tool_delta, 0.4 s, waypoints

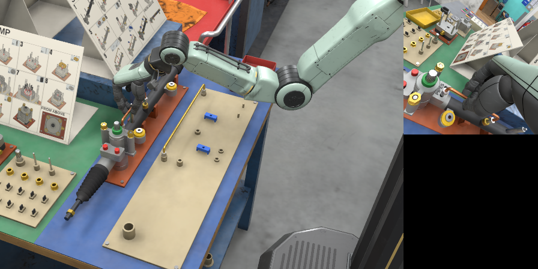R -157 979 1166, -2 100 -1, -92 -1 40, 2, tips 20 45 149, 31 66 150, 8 68 150, -14 51 67. Camera 2034, 3 68 74, 100 -5 0

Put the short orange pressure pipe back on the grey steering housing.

R501500506500497500498t501511497i499494498m499495498r500500500
